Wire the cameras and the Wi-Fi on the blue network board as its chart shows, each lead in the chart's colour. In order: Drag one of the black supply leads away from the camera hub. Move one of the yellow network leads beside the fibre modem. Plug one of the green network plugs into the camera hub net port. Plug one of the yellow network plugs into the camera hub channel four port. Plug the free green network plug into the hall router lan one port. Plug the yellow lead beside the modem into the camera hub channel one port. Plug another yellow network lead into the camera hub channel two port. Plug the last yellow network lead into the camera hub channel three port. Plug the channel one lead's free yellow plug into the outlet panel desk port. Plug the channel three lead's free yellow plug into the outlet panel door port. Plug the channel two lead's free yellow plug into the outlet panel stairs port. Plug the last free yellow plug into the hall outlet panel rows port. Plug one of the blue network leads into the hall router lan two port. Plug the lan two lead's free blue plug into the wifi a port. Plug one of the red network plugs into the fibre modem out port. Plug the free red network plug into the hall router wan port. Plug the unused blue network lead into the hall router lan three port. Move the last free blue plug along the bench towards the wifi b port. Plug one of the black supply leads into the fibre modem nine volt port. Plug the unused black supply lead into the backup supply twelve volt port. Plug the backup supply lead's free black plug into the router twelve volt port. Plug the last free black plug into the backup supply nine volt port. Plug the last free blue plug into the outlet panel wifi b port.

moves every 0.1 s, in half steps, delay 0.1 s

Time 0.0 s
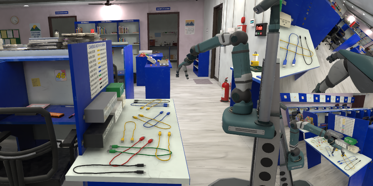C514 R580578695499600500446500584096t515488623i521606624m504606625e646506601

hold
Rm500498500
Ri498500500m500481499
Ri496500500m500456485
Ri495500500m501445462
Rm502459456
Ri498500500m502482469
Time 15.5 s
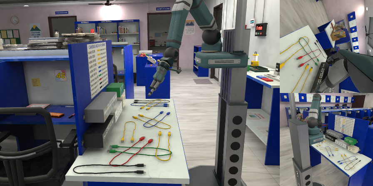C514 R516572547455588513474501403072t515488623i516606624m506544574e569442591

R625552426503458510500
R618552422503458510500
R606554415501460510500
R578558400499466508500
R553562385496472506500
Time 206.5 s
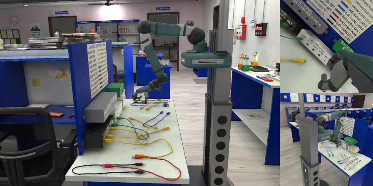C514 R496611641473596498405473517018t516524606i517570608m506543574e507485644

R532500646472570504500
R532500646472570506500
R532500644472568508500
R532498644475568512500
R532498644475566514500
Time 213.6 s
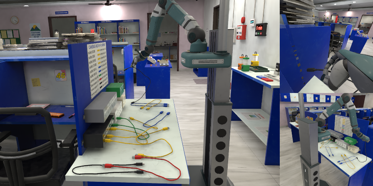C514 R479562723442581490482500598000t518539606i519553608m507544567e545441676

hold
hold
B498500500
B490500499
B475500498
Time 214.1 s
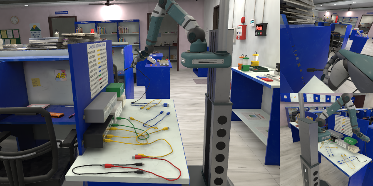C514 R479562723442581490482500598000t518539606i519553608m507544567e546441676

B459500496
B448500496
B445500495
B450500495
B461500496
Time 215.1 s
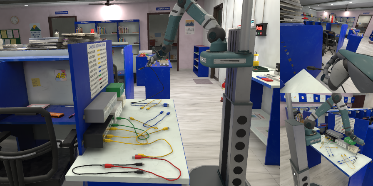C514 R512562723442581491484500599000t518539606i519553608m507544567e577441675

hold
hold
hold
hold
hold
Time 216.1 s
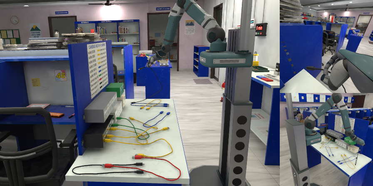C514 R512562723442581491484500599000t518539606i519553608m507544567e577441675

R519508482503496494500
R535516467505492490500
R548522456507488485500
R556528449507486483500
R558534449507486485500
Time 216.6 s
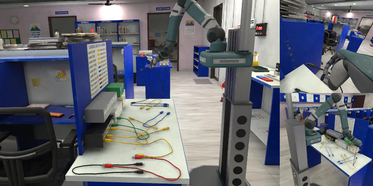C514 R521566716449586490477497597000t518539606i519553608m507544567e578440674

R556546457505490488500
R554558469503494492500
R549570482501500494500
R547576490502502496500
R542578494502504498500
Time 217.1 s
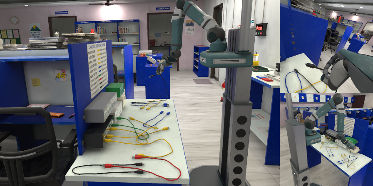C514 R535580707457590491471496596000t518539606i519553608m507544567e574449681

R536578495502504500500
R516576503500504500500
R495574512
R472572521500500500500
R458570526500498502500t500503499i501497499
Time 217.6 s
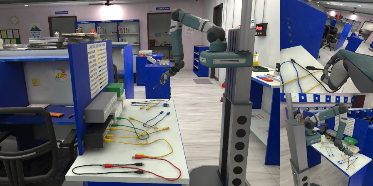C514 R540598708458590492474496596000t518539606i519553608m507544567e568465689

R450568528i501497498m500500499
R448566529498498500500t500504498i501496498m500500498
R442562527498496500500t500505497m500500497
R438558525500496502500t500506497i501495497
R432552524500494502500m500501498
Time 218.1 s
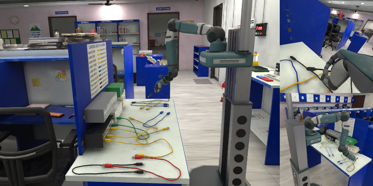C514 R525617715457590490471497596000t518539606i520553608m507544564e561486691

R430548522500494500500
R435544520500494500500
R445542517500494500500
R461538511
R476534506
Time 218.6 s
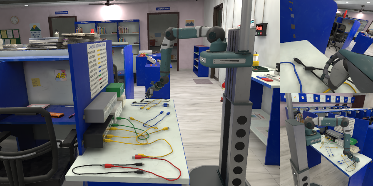C514 R508629720458590488466497594000t519539606i520553608m507545563e557500688

R490524503
R498514502t500504498i500496498
R500506502t499502499i499497499m500499501
Rm500499502
Rm500499503
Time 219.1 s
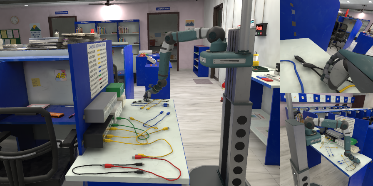C514 R506634720457590487466497594000t518539606i519553608m507545563e557504688

Rt500503498
hold
Rm500500501
Rt499497503i499504502m500500502
Rt498486507i497518507
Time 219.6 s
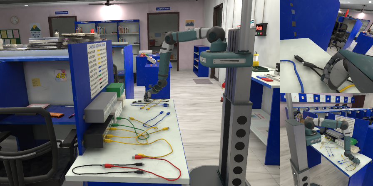C514 R506634720457590487466497594000t518539607i519553608m507544566e557504688

Rt497474509i497528508m500498505
Rt498472507i497528506m499500507
Rt498475504i498524503
Rt497479501i498518500
Rt497482500i499513499m500500501
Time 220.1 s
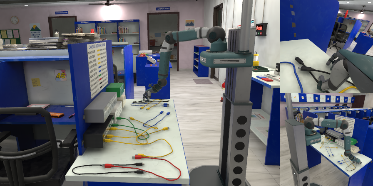C514 R506632721457589488466496594034t519515614i516584616m506544574e557503688

Rt494485500
Rt495488500i500503500
Rt492492500i499499501
Rt492493501i500493501
R506514497502498500500t492494501i500491501
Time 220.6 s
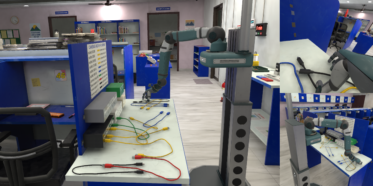C514 R506632721457589487466497594048t518506614i514593616m506543574e557502688

R508514497t492495501i501491500
Rt492495501
Rt491496501
Rt491497500i500500501
R506510499i500501500
R506502499t490498499
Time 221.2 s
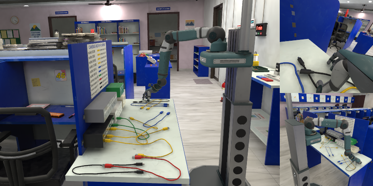C514 R506632720457589487466497594041t517508615i515584617m506543574e557502688

R506488501t490498499
R506472501t493500499
R502460502t501501500
R500456500t507502501
R500464500t507502501
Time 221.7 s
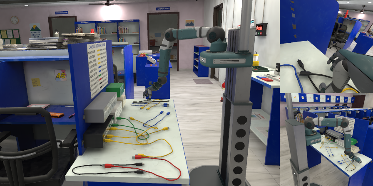C514 R507626720457590488465497594042t509507614i515585616m506543574e557495688

R500476500t505502501
Rt502501501
R498496500
hold
hold
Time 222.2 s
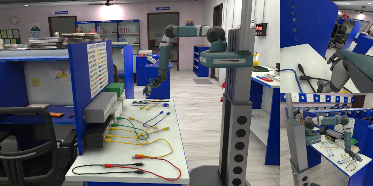C514 R507622720457590488465496594040t515509615i515585616m506543574e557491688

R512490495505494493500t500502497i500496494
R525478488511484487500t501512491i501488492
R548462476520470476500i502488493
R567454466527458466500t501510494i501491497
R579468459533448459500t500499498i500501498
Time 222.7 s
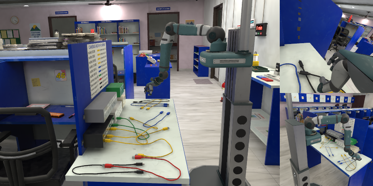C514 R514616717470595492451492587023t516520608i517573608m506543574e559481688

R579494459532444455500t500502499i500497499m500500498
R567530464532442457500t501501500i500498500m501500500
R552554471529446461500t501503500m500500501
R536558479521458470500t501501500m500500501
R521542488512472481500t500503499i500497499m500500499
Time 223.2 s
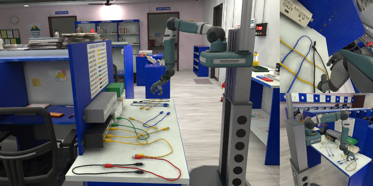C514 R533621709504599514414496552019t517523606i517570608m506543574e559482688

R510522495507486489500t500500499i500499500m500500499
R504508498t500501500i500501500m500501500
Rt500499501m500500501
hold
hold
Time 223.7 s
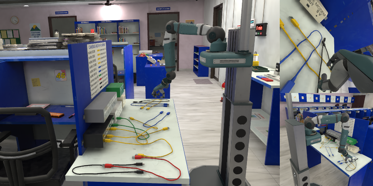C514 R535625709509598519410500543018t517524607i517570608m506544575e559484688

R499510488500498500500t501505500i501495500
R500522478500496500500
R502536472500496500500i500495500
R502542476500496500500i500496500
R501536484t500501500
R501526492t500502500
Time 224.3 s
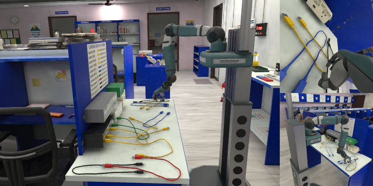C514 R535632703509598519409500540010t518529607i518564608m506543575e556493687

R500514498t499499500
Rt500501499i501497499m500500498
Rt500500499i500499500m500500499
Rt500503499i500498500m500500499
Rt500504499i500497499m500500497
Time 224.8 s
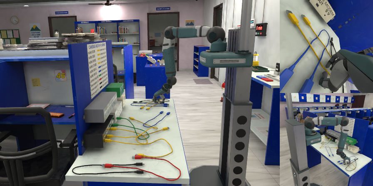C514 R535635703508598519408500540007t517530606i518561607m506543573e556494687

Rt501505499i501496499
Rt501504499i501496499m500500497
Rt501504499i501496499m500500497
Rt500503499m500500497
Ri500497500m500500497
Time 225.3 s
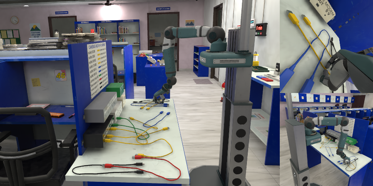C514 R535635703508598519408500540000t518537604i519556605m507543568e556494687

Rt500502500m500500497
Rt500502500i500498500m500500497
Rt500503500i500497500m500500497
Rm500501498
hold
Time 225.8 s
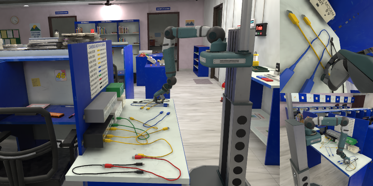C514 R535635703508598519408500540000t518539604i519553606m507543564e556494687

Ri500498500m500501499
Rt500500501i500500501m500501500
Rt500501500i500499500m500500501
Rt500502500i500498500
Rt500503499
Ri501497499
R500496500t500504498i501496498m500501499
R500490500
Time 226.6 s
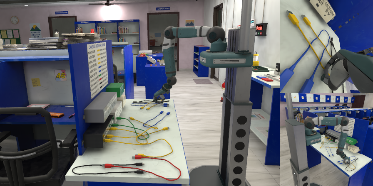C514 R535635703508598519408500540000t518539605i519553607m507544564e556494687

R500478500i500497499
R498468500t500502499i500498499
R498456496500498500500i500499500m500499501
R495448492m500499502
R493438489500496500500m500499503
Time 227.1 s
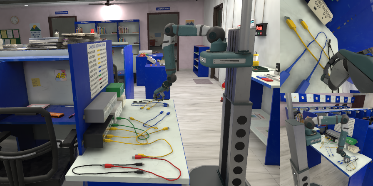C514 R535627702508598519408500540000t518539606i519553607m507545564e557485685

R491430485500496500500
R490426483500494500500t500501500i500498499
R490426483500494500500t500501500
R489428485t500502500i501497499
R493454493t500503499m500501498
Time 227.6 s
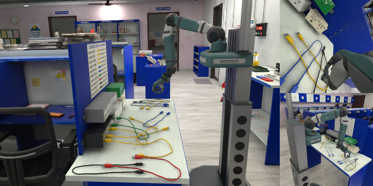C514 R533610699507598520407500536000t518540605i519552607m507544566e558470681

R496482498t500504498i501496498
Rt500505498i500495498m500501498
R500500500t500504498i500496498m500500498
R496468500t500501500i500499499m500500499
R490424499500498500500i500498499m500499501
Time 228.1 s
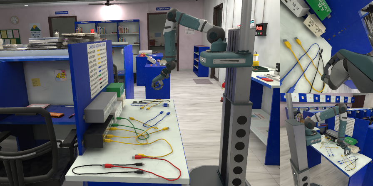C514 R532604698507598519406500535000t518541606i519552608m507545563e560462678

R486404501m500499503
R488412503500498498500m500499504
R489420507
R489424509
R489424511
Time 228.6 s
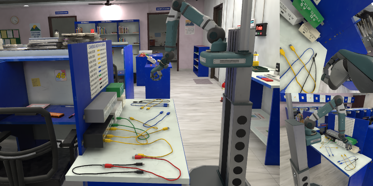C514 R528582699507598520406500534000t518540606i519552608m507544567e571443669

R489424513i500499499m500500501
R489426513500502500500
R489430513
R491442511
R495460508i500498499
